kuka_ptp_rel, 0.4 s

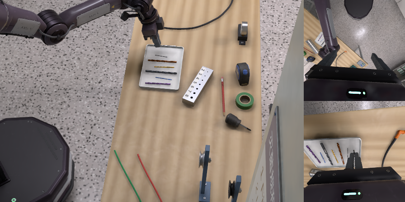R joints 40 -6 -1 49 55 -72 -12, 648 -260 897, 17 -17 -97, 63 78 -3, 4. L joints 136 -6 -122 70 -75 55 160, 511 -35 1275, 0 0 -100, 0 100 0, 110. Torso joints 849. Camera -47 -1363 2295, 30 51 -80, 84 -54 -3

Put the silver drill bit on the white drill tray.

R: PTP_REL {A1 -0.31, A2 -0.52, A3 1.63, A4 0.27, A5 -0.78, A6 1.16, A7 1.16}
R: GRIP(0.1)
